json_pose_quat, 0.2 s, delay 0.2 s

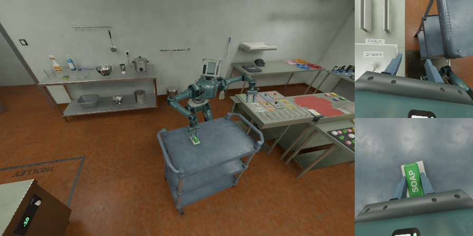R 494 -490 876, 49 -8 -87, -17 -99 0, 34. L 446 296 1025, 43 -25 -87, -50 -87 0, 61. Base. Camera 1168 -1115 1882, -65 40 -64, 51 86 3
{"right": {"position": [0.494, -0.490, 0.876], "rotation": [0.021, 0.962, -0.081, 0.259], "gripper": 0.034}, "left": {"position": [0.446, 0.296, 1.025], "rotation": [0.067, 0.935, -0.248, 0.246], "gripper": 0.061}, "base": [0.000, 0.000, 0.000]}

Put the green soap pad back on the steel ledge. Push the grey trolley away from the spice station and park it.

{"right": {"position": [0.504, -0.423, 0.882], "rotation": [0.017, 0.962, -0.082, 0.261], "gripper": 0.000}, "left": {"position": [0.447, 0.296, 1.024]}}
